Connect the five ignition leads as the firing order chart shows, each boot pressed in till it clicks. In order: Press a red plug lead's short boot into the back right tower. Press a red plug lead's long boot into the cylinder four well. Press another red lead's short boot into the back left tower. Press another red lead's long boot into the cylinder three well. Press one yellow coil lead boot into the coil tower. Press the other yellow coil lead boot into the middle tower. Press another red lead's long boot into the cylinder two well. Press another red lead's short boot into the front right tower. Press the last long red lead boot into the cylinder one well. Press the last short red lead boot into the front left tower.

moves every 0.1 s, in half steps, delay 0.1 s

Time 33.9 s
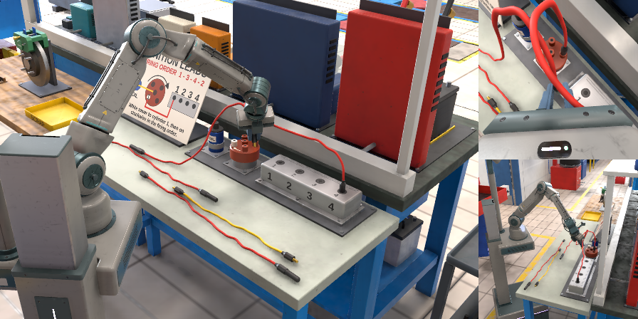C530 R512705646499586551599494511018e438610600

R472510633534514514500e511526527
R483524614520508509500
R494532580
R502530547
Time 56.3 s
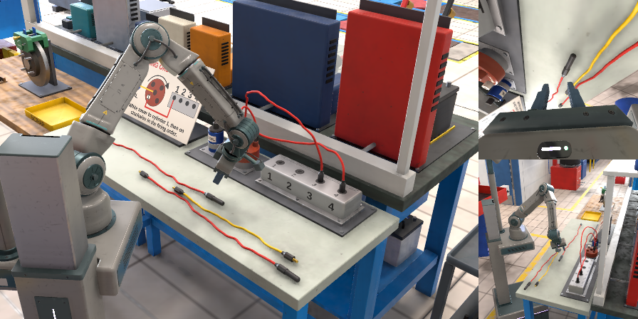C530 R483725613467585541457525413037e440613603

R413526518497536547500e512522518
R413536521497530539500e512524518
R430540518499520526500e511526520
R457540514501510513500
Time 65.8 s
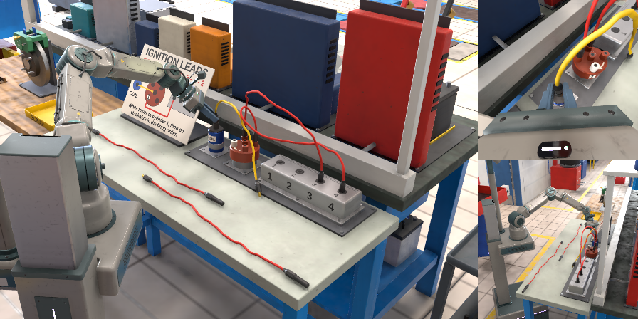C530 R482713693571571500501500400018e380642636

hold
hold
hold
R498500499
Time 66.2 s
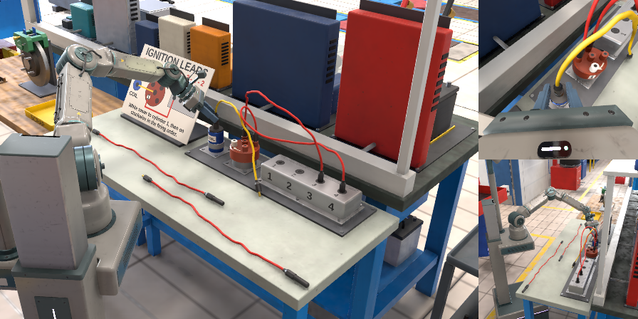C530 R482713694571571500501500400031e380642636

R491492499
R479478498
R470456487499496502500
R466438472496492502500
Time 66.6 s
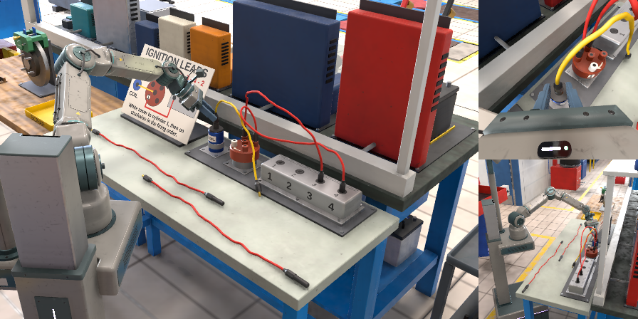C530 R480711693571571500501500400031e379640635

R490436447491478506500
R521448427486462510500
R545466417481452514500
R548480422480448515500
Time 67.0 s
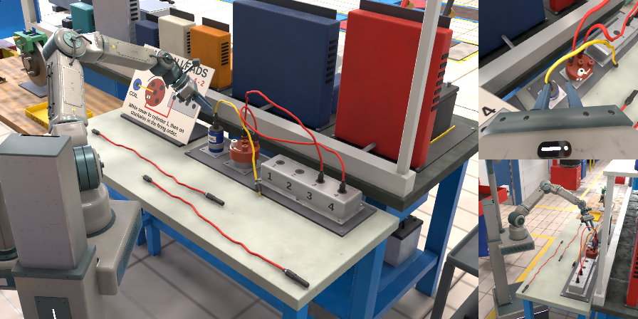C530 R478699684568573507516494402031e378623625

R547488428480448515500
R547492428481448514503
R547496428481446514500
R547500428481446514500
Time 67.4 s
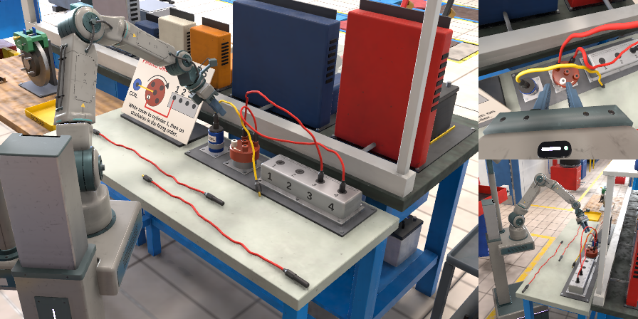C530 R487696669555581519552485416032e397604608

R548504429481448514500
R547508428481448514500
R547512428480446515500
R547516428481446514500
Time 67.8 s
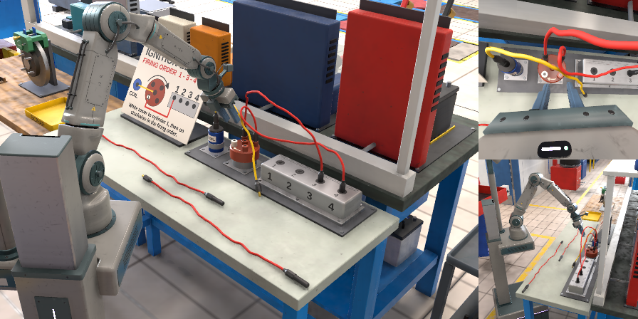C530 R497697654539589525580481443034e418596591

R548522429481446514503
R547528428481446514500
R546538429480448515500
R543546433480448515500
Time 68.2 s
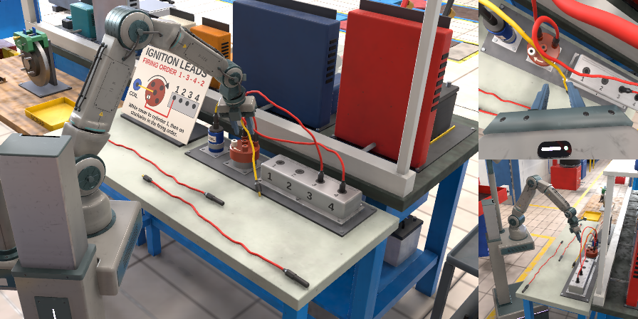C530 R506701640520595524597484480037e433598582

R540558438481446514500
R538568441481444514500
R531580451482452512500
R523586462484464509500
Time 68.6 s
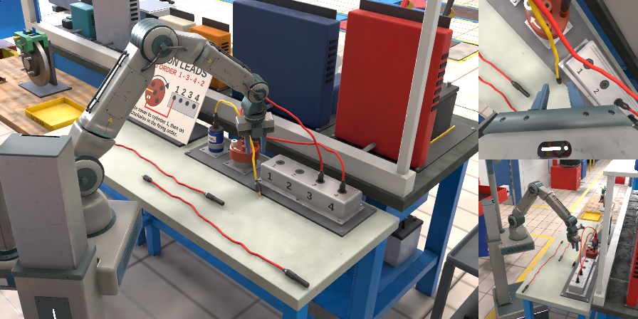C530 R515712627503599515598494519037e449606580

R512574479492480504500
R505552489497492501500
R502528497
hold
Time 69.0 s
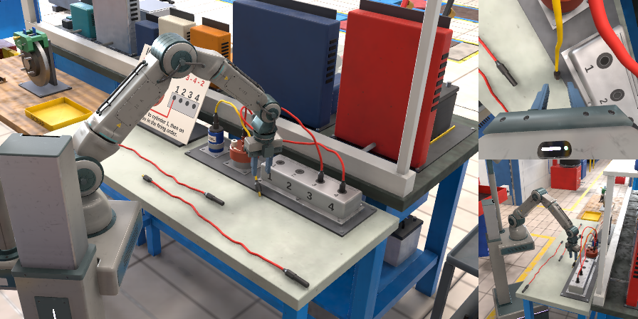C530 R518727621496600508593500536037e459615582

hold
hold
hold
R499506502
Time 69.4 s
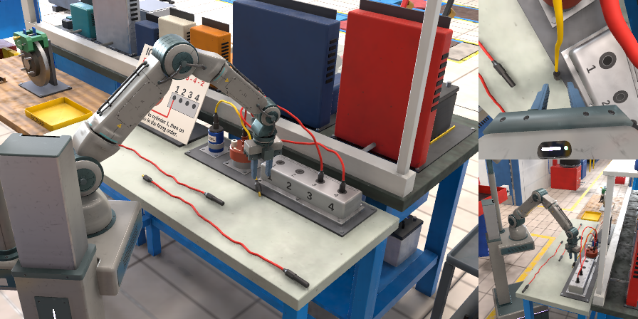C530 R518728621497600508593500536037e459616583

R497516505500502500500
R494530508500506500500
R492540512502508501500
R493548510502506501500
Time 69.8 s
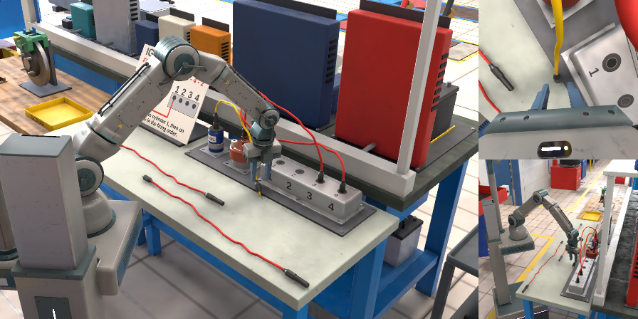C530 R517732623497600508594500534037e460617584

R496546507500504500500
R498538503500502500500
R499524504
R499512502
